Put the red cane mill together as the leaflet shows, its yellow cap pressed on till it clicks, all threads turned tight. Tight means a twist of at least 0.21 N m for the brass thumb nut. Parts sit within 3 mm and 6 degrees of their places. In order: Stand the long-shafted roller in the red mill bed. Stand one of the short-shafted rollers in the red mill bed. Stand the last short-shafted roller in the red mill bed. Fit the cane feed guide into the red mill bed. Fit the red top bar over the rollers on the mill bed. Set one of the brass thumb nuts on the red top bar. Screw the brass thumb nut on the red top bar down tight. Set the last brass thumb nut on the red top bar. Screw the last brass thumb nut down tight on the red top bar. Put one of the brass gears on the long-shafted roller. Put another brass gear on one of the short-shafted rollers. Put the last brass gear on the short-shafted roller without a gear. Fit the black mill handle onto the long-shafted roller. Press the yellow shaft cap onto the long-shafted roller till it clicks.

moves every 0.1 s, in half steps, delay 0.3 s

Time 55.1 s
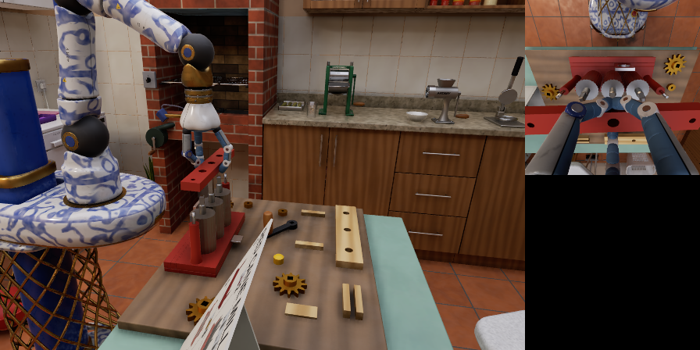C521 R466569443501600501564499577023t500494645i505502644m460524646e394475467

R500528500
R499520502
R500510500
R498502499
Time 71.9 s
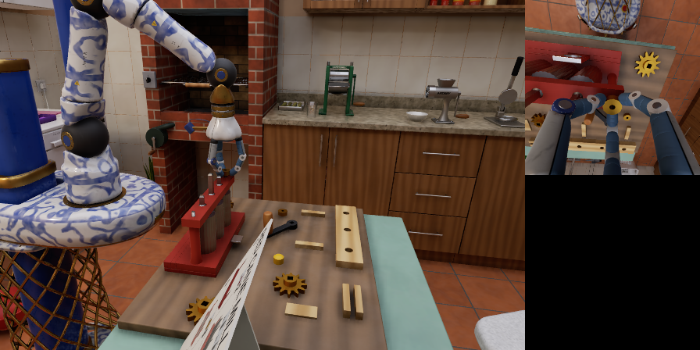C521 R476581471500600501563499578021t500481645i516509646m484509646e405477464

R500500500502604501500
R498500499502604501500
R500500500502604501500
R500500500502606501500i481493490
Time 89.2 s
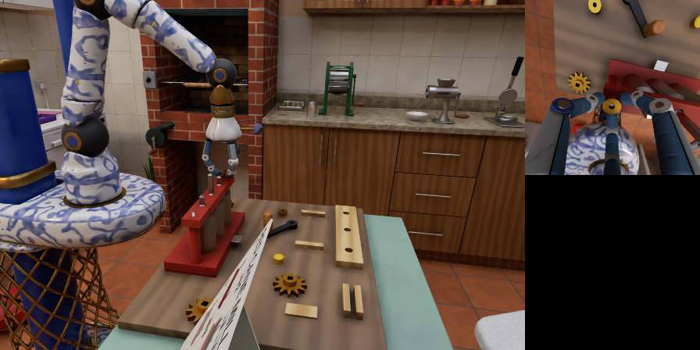C521 R476581471501600501464501407028t500478647i519511646m481510646e405477468

R500500500498394499500i501501501e502500489
R500500500498394499500m499501500
R500500500500394500500
R500500500500392500500
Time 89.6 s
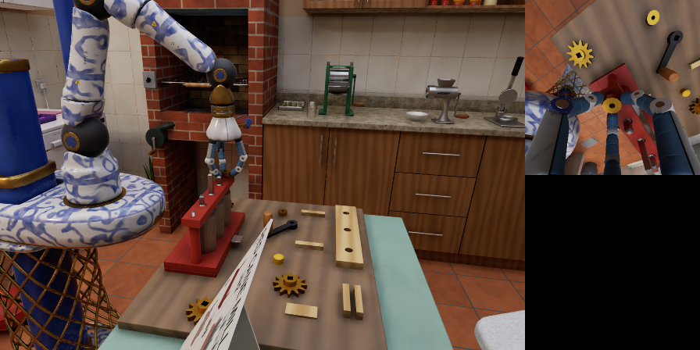C521 R476581471501600501543501410030t500477646i519511646m480511646e405477468

R500500500498392499500
R500500500498394499500
R500500500500394500500
R500500500500394500500
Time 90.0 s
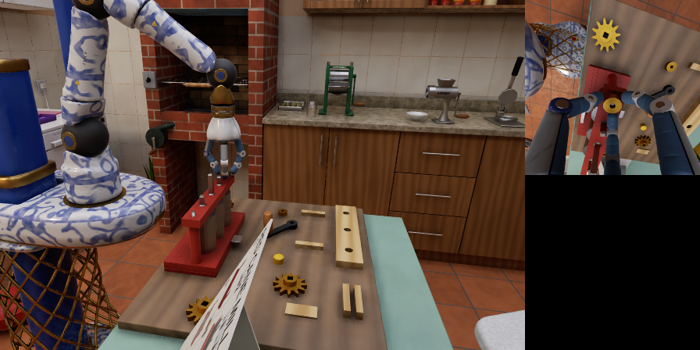C521 R476581471501600501595500469031t500477646i520512647m479512646e406477466

R500500500498394499500
R500498500498394499500
R501498498498394499500
R500500500500394500500
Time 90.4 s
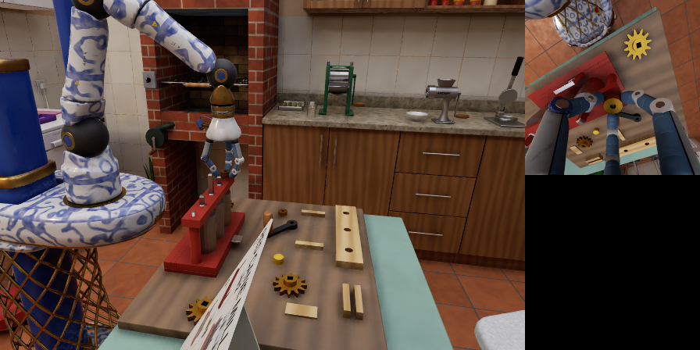C521 R476581471501600501588499547031t500477646i520512647m479512646e406477465

R500500500500394500500
R500500500498394499500
R500500500499392497500
R500500500498392499500
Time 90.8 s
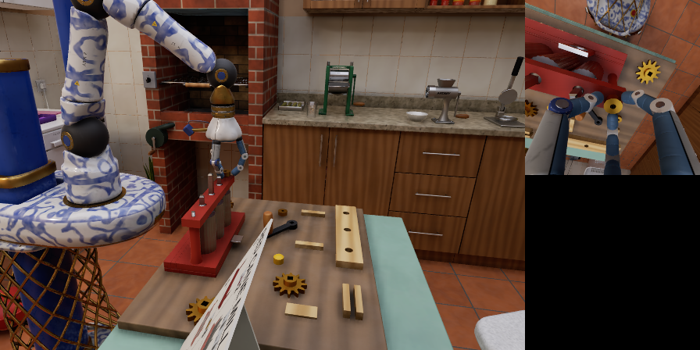C521 R476581471500600501527499596031t500477646i520512647m479512646e406477464

R500500500498394499500
R500500500500394500500
R498498499500394500500e500502486
R500498500498402499500
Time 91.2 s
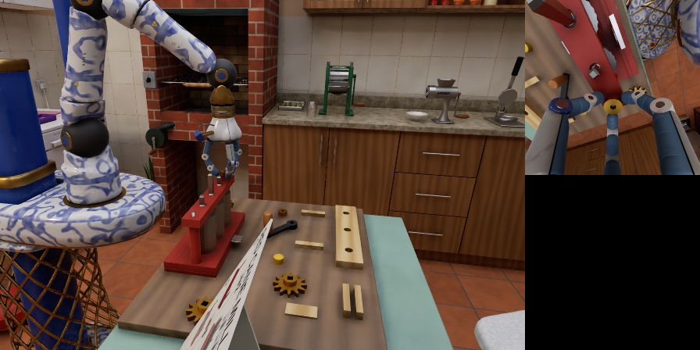C521 R476581471501600501448500586031t500477646i520512647m479512646e406477463

R500500500498438499500
R500500500500478500500
R500500500
hold
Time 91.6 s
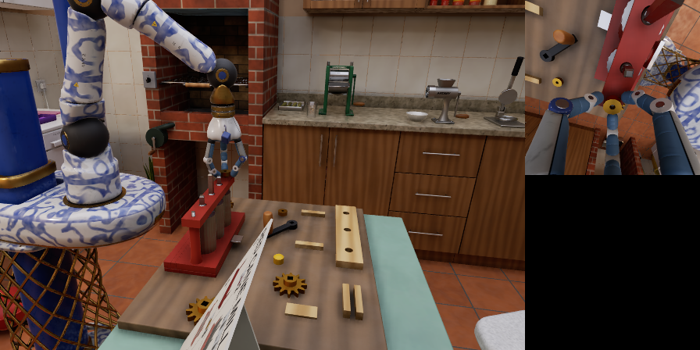C521 R476581471501600501404500529031t500477646i520512647m479512646e406477461

Rt500502500i497499500m502499500
R500500500500502500500t500505500i496498500m503498500
R500498500500506500500i495497500m503498500
R499498502500516500500t500505500i496497500m504498500
R499500502500532500500t500499500i498499500m499500500
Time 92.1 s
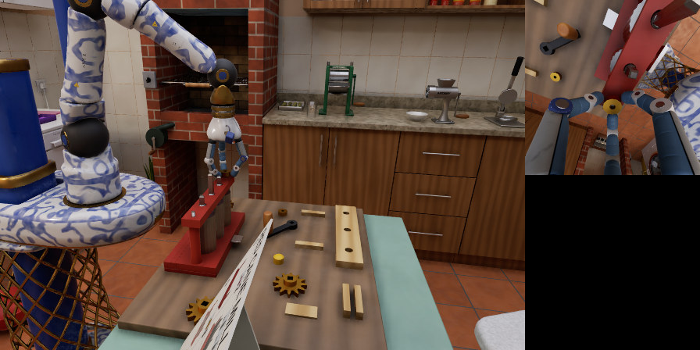C521 R476581471500600501403500524031t500477646i520512647m479512646e406477460

R500500500500562500500t500506497i492496496m506496497
R500500500502590501500t500512494i485493491m513492493
R500500500502602501500t500515493i482492489m516491491
R500498500500606500500t500515493i480492489m517490490
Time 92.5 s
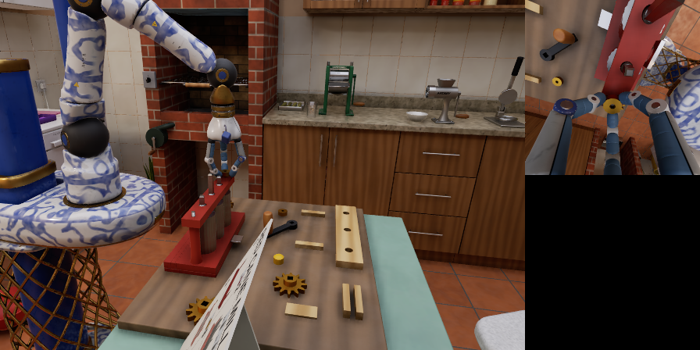C521 R476581471501600501407500537025t500480647i517509647m482511647e406477461

R499498502500606500500m516489491
R501498503502606501500t500513494
R502498501502606501500i480493490
R502498501502606501500
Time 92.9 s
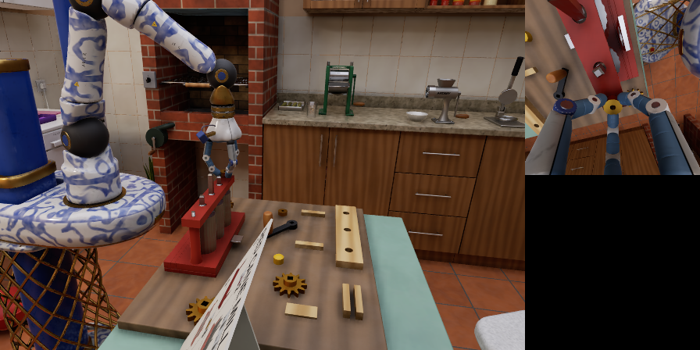C521 R476581471501600501456500590021t500482646i516507646m484511645e406477463

R502498501502606501500
R502498501502606501500
R502498501500606500500
R503498499500606500500i480495490m516489491
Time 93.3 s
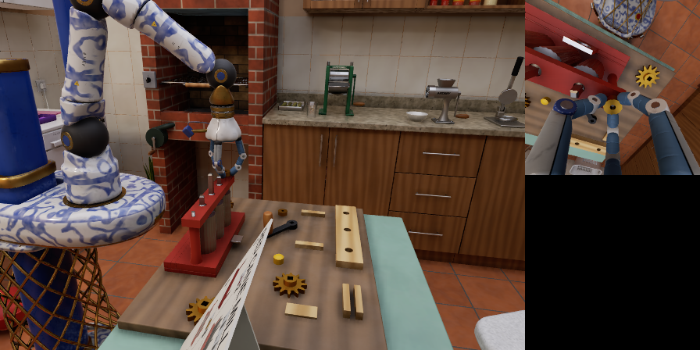C521 R475582471501600501534499594021t500482646i516507646m484510645e406477464

R503498499502604501500
R503498499502604501500
R501498498502606501500
R501498498500606500500
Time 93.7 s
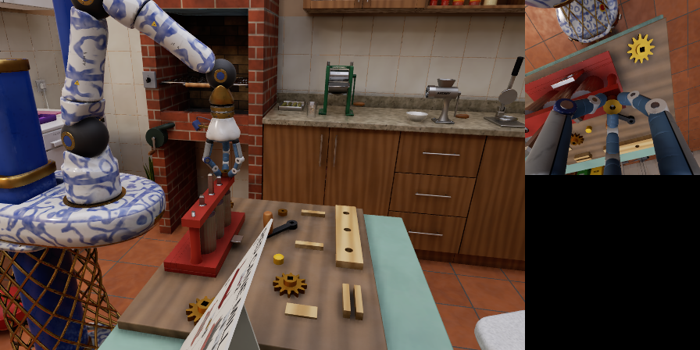C521 R475582471501600501591499540021t500482646i516507646m483510645e405477465

R501498498500606500500
R501498498502606501500
R499498497502606501500
R499498497500606500500
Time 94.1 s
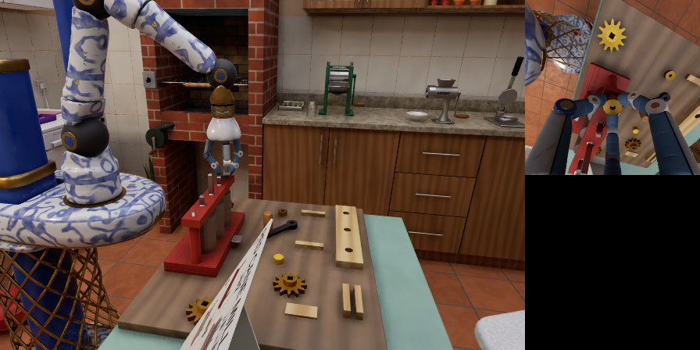C521 R476582472501600501593500463021t500482646i516508646m483510645e406477466

R499498497500606500500i479495489m516488491
R499498497502606501500
R499498497502606501500
R497498498502606501500
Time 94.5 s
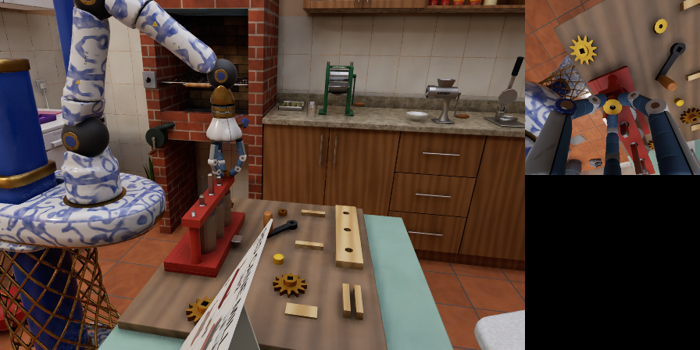C521 R476582472501600501538501407021t500482646i516508646m483510645e406477467

R497498498500606500500
R496498499499606502500
R497498501501606503500
R497498501502598501500
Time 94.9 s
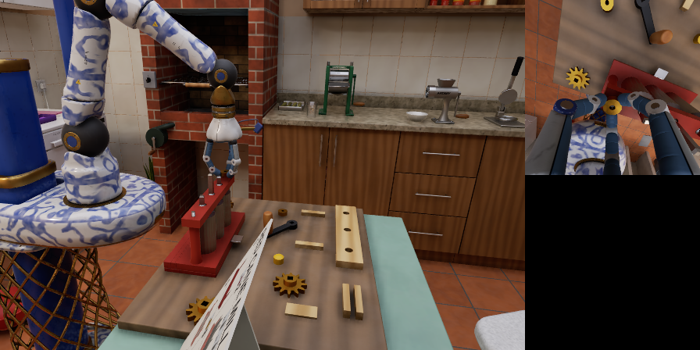C521 R476582471501600502459502409021t500482646i515509646m482509646e406477468

R497498501500560500500
R497498501500522500500m518490490
hold
hold
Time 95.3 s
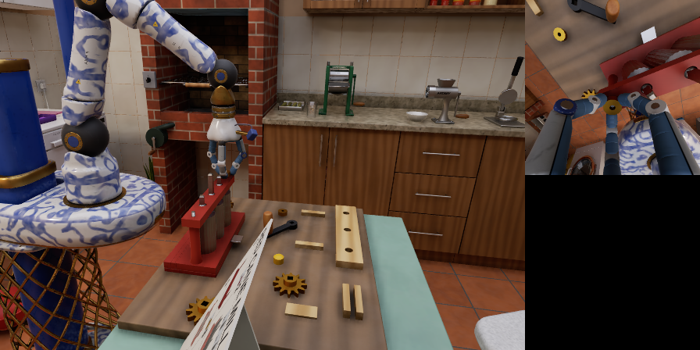C521 R476582471501600501407501464021t500482646i515509646m482509646e406477469

R498498503500488500500t500510495i486495493m514492493
R498498503500472500500t500503499i495498498m505497498
R497498501500440500500t500499500i501500500m499500500
R497498501498408499500t500499500i501500500m499501500
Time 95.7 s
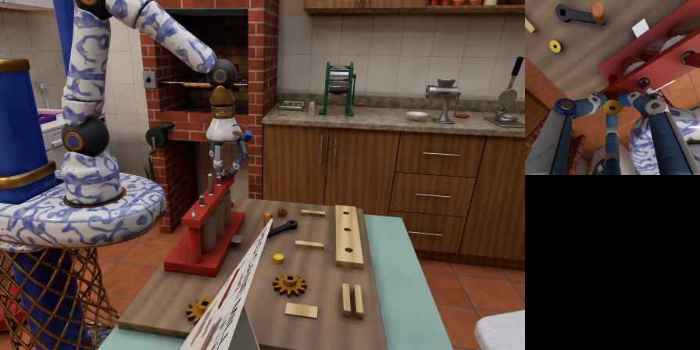C521 R476582471501600501404501474021t500482646i515509646m482509646e406477469

R499500502498394499500t500499500i501501500m499502500
R499500502498394499500t500499500i501501500m498502500
R500500500500394500500t500498499i501500499
R500500500500392500500i501499499m499500500
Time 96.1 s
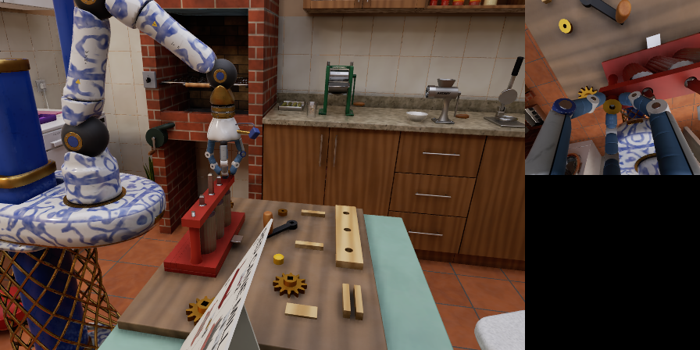C521 R476582471501600501423501436025t500480647i517510647m481509646e405477469

R500500500498392499500m501500500
R498500499498394499500i501500500
R500498500500394500500t500499501i502501500m501500500
R500498500500394500500
